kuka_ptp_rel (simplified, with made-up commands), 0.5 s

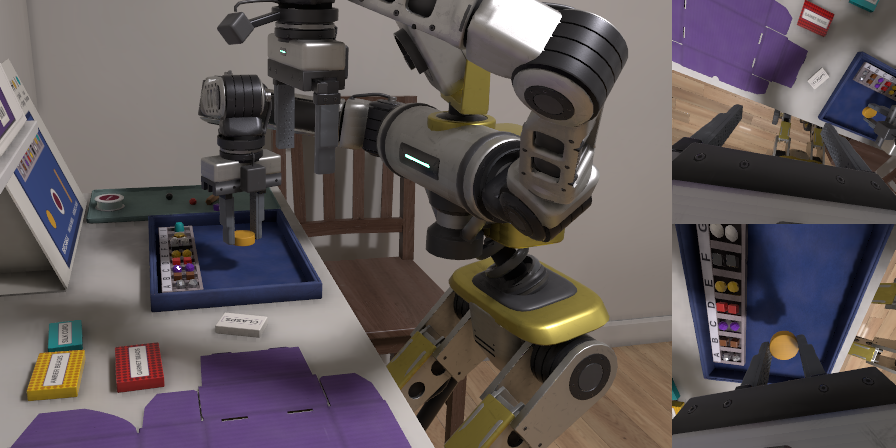R joints 98 30 -80 112 -78 101 -19, 366 -79 67, 0 -1 -100, -98 -21 0, 36. L joints 145 40 -110 91 -49 108 -130, 378 205 263, 0 0 -100, 0 -100 0, 110. Torso joints 226. Base. Camera 674 960 456, -39 -86 -33, -92 40 2

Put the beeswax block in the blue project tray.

R: PTP_REL {A1 -2.62, A2 -8.18, A3 -3.01, A4 -1.84, A5 -4.00, A6 -3.50, A7 5.45}
R: GRIP(0.0)
